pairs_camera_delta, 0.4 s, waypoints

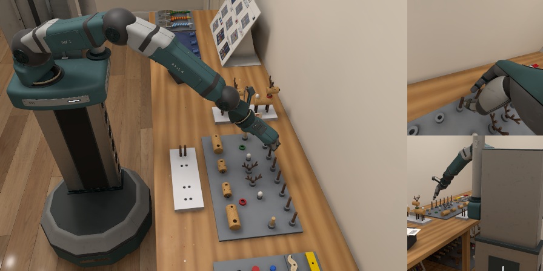R 218 27 1098, 29 42 86, 70 52 -49, 8, tips 15 30 124, 15 64 126, 7 43 74. Base. Camera 1707, 2 -71 -71

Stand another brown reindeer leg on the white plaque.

position x=+11 y=+11 z=+25 rotation rx=-0.1 ry=-0.3 rz=-1.1 grip=+1 thumb thumb_x=+0 thumb_y=+0 thumb_z=+0 index index_x=+0 index_y=+0 index_z=+0 middle middle_x=+0 middle_y=+0 middle_z=+0 | base forward=+0 left=+0 turn_left=+0.0
